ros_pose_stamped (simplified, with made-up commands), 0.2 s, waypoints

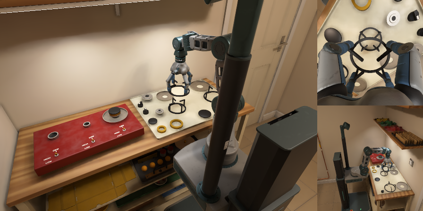R 520 -71 152, 0 0 -100, 100 0 0, 122, tips 0 -71 157, 71 0 158, 0 70 159, -70 0 158. Base. Camera -333 493 711, 74 -36 -57, -46 -89 -3
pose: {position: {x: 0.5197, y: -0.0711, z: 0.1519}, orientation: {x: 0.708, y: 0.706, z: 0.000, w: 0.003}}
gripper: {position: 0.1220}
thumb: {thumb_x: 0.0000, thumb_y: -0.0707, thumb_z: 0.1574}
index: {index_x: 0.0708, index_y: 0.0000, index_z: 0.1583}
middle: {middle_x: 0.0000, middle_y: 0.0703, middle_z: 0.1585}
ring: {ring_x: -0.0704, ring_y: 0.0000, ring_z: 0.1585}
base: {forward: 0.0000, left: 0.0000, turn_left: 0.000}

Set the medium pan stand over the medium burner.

pose: {position: {x: 0.5234, y: 0.0465, z: 0.1682}, orientation: {x: 0.712, y: 0.702, z: 0.001, w: 0.001}}
gripper: {position: 0.1071}
thumb: {thumb_x: 0.0000, thumb_y: -0.0222, thumb_z: 0.1481}
index: {index_x: -0.0012, index_y: 0.0000, index_z: 0.1353}
middle: {middle_x: 0.0000, middle_y: -0.0010, middle_z: 0.1356}
ring: {ring_x: 0.0005, ring_y: 0.0000, ring_z: 0.1356}
